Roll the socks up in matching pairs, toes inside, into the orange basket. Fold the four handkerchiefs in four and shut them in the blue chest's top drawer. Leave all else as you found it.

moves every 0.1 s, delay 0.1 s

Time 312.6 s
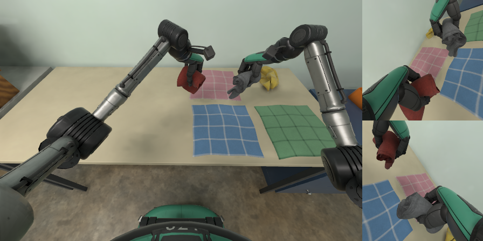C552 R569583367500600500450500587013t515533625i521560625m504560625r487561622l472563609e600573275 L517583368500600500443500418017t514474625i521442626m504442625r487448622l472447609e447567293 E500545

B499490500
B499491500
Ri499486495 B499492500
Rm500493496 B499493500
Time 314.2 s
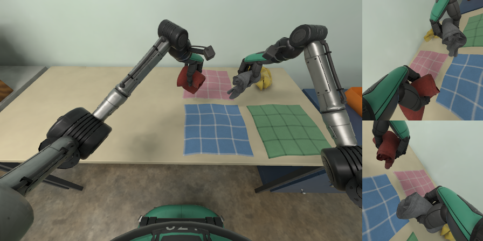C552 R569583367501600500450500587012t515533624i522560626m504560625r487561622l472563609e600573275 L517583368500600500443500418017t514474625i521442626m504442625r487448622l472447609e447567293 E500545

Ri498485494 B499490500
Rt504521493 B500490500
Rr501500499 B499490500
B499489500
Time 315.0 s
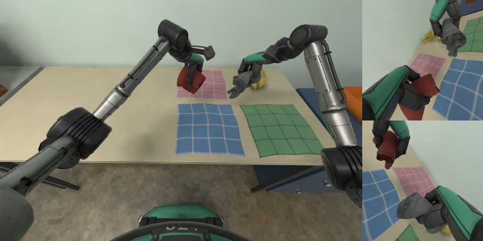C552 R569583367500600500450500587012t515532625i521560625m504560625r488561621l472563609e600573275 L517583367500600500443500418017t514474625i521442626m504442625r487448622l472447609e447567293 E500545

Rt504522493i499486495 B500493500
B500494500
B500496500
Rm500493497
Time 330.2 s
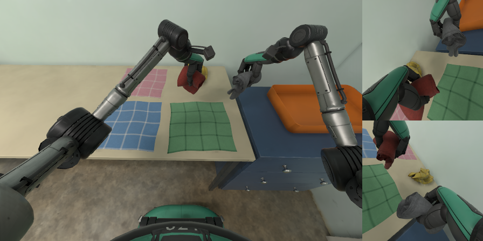C552 R569583367500600500450500587015t515532625i521562626m504561625r487557622l472557609e600573275 L517583368500600500443500418013t514472625i521443626m504444626r487448623l472448609e447567293 E500545

B500491500
B499492500
B499492500
B500492500
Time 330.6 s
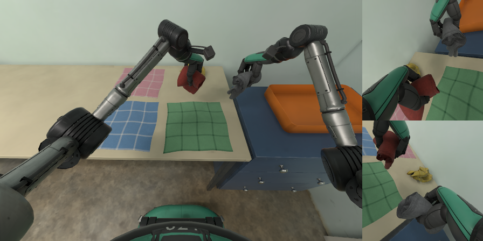C552 R569583367500600500450500587015t515532625i521562626m504561625r487557622l472557609e600573275 L517583367500600500443500418013t514472625i521443626m504444626r487448623l472448609e447567293 E500545

B500492500
B500493500
B500494500
B500494500
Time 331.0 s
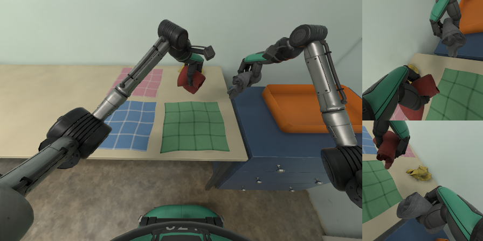C552 R569583367500600500450500587015t515532625i521562626m504561625r487557622l472557609e600573275 L517583367500600500443500418013t514472625i521443626m504444626r487448623l472448609e447567293 E500545

B499495500
B500496500
B500496500
B500496500
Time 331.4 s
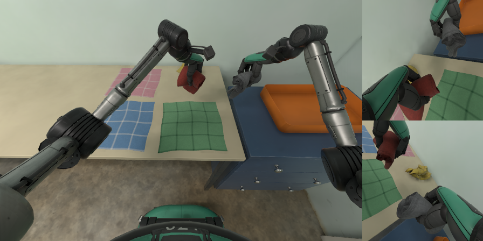C552 R569583367500600500450500587015t515532625i521562626m504561625r487557622l472557609e600573275 L517583368500600500443500418013t514472625i521443626m504444626r487448623l472448609e447567293 E500545

B500497500
hold
B500499500
hold
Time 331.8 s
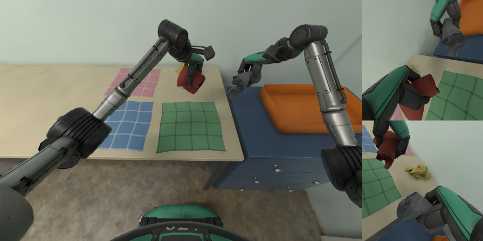C552 R569583367500600500450500587015t515532625i521562626m504561625r487557622l472557609e600573275 L517583368500600500443500418013t514472625i521443626m504444626r487448623l472448609e447567293 E500545

B500496500
B499490500
B499485500
B499487500
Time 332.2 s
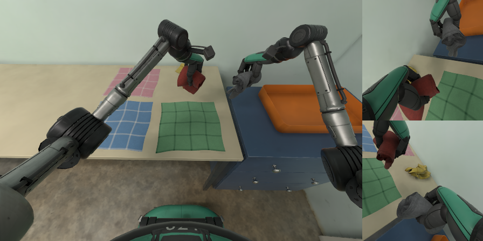C552 R570583367501600500450501587015t515532625i521562626m504561625r487557622l472557609e601573275 L517583367501600500443500418013t514472625i521443626m504444626r487448623l472448609e448567293 E500545

hold
hold
hold
hold
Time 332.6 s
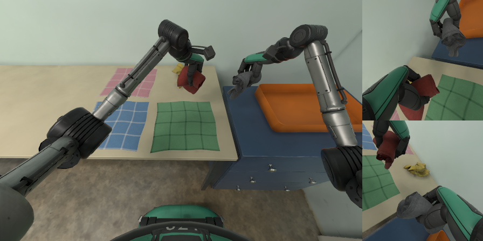C552 R569583367500600500450500587015t515532625i521562626m504561625r487557622l472557609e599573275 L517583367500600500443500418013t514472625i521443626m504444626r487448623l472448609e446567293 E500545

hold
hold
hold
hold
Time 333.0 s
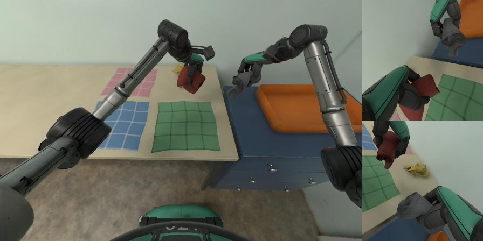C552 R569583367500600500450500587015t515532625i521562626m504561625r487557622l472557609e600573275 L517583367500600500443500418013t514472625i521443626m504444626r487448623l472448609e447567293 E500545

hold
hold
hold
hold
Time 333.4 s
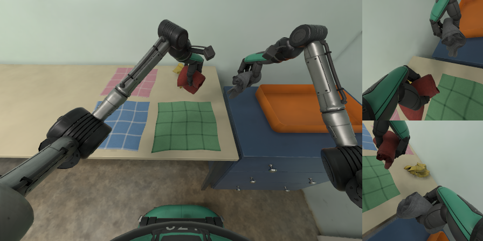C552 R569583367501600500450500587015t515532625i521562626m504561625r487557622l472557609e600573275 L517583367500600500443500418013t514472625i521443626m504444626r487448623l472448609e447567293 E500545

hold
hold
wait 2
B500496500
B500487500
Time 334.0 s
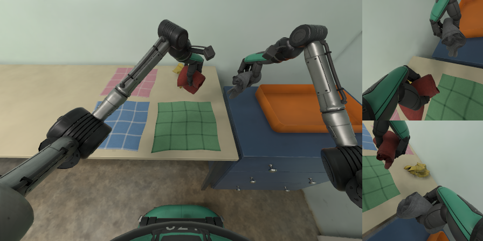C552 R569583367500600500450500587015t515532625i521562626m504561625r487557622l472557609e600573275 L517583367500600500443500418013t514472625i521443626m504444626r487448623l472448609e447567293 E500545

B500480500
B500481500
B500489500
hold
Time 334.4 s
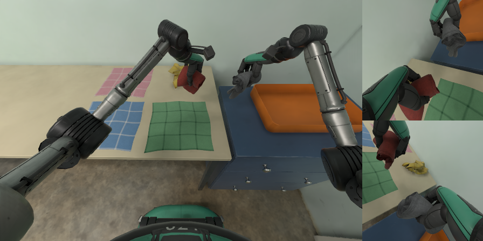C552 R569583367500600500450500587015t515532625i521562626m504561625r487557622l472557609e599573275 L517583367500600500443500418013t514472625i521443626m504444626r487448623l472448609e446567293 E500545

hold
B500499500
B500498500
B500497500
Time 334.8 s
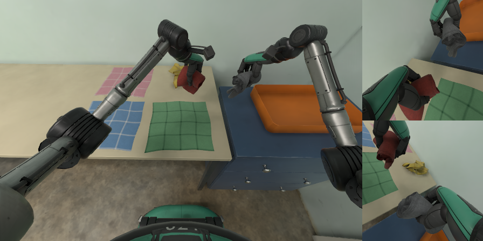C552 R570583367501600500450500587015t515532625i521562626m504561625r487557622l472557609e601573275 L517583368501600500443501418013t514472625i521443626m504444626r487448623l472448609e448567293 E500545

B500496500
B500495500
B500495500
B500495500
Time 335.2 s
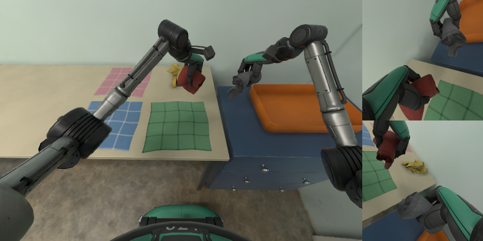C552 R570583367501600500450500587015t515532625i521562626m504561625r487557622l472557609e600573275 L517583367500600500443500418013t514472625i521444626m504444626r487448623l472448609e447567293 E500545

B500494500
B500494500
B500493500
B500493500
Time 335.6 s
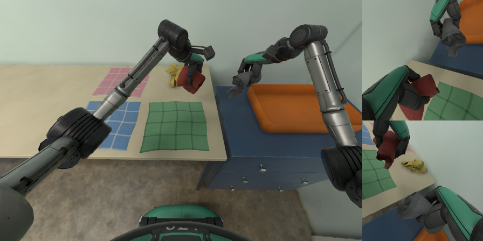C552 R569583367500600500450500587015t515532625i521562626m504561625r487557622l472557609e600573275 L517583367500600500443500418013t514472625i521443626m504444626r487448623l472448609e447567293 E500545

B500492500
B500491500
B500491500
B500491500
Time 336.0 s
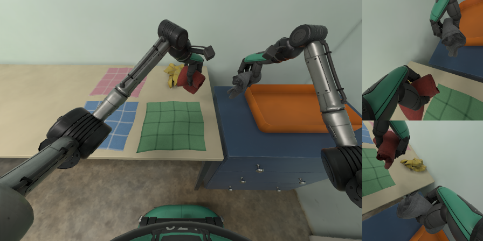C552 R569583367501600500450500587015t515532625i521562626m504561625r487557622l472557609e600573275 L517583368500600500443500418013t514472625i521443626m504444626r487448623l472448609e447567293 E500545

B499490500
B499490500
B500490500
B500489500
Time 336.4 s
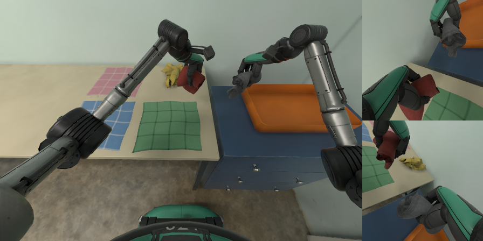C552 R569583367500600500450500587015t515532625i521562626m504561625r487557622l472557609e599573275 L517583368500600500443500418013t514472625i521444626m504444626r487448623l472448609e446567293 E500545

B500489500
B500489500
B500489500
B500489500
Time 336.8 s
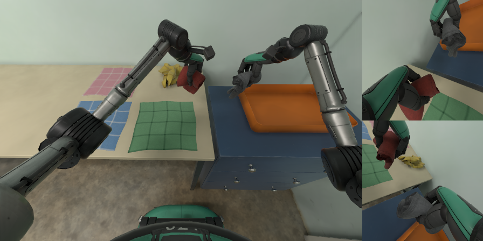C552 R569583367500600500450500587015t515532625i521562626m504561625r487557622l472557609e599573275 L517583367500600500443500418013t514472625i521443626m504444626r487448623l472448609e446567293 E500545

B500489500
B500489500
B500489500
B500488500
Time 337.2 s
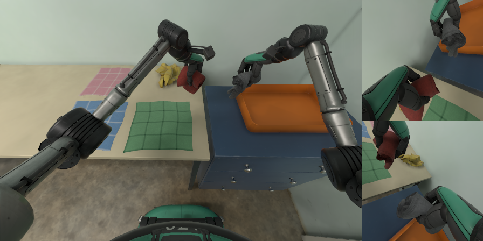C552 R569583367500600500450500587015t515532625i521562626m504561625r487557622l472557609e599573275 L517583367500600500443500418013t514472625i521443626m504444626r487448623l472448609e446567293 E500545

B500488500
B500489500
B500489500
B500489500
